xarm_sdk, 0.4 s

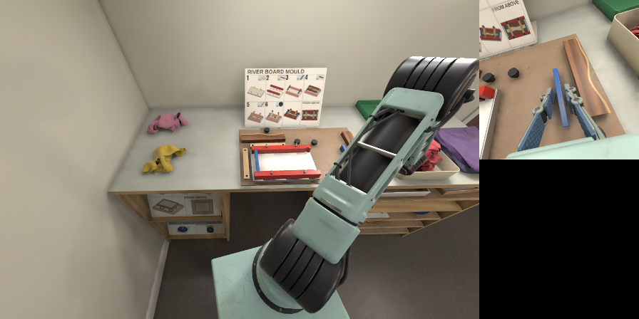R 401 -509 39, 69 -14 -71, -20 -98 0, 26. Base. Camera -6 117 670, 62 -15 -77, -24 -97 0
arm.set_servo_cartesian([401.2, -509.1, 39.3, 179.8, -44.6, -11.3])
arm.set_gripper_position(161)
base.move(0.0, 0.0, 0.0)

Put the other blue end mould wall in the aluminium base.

arm.set_servo_cartesian([401.2, -508.8, 36.4, 179.3, -44.6, -11.0])
arm.set_gripper_position(1)
base.move(0.0, 0.1, 0.0)
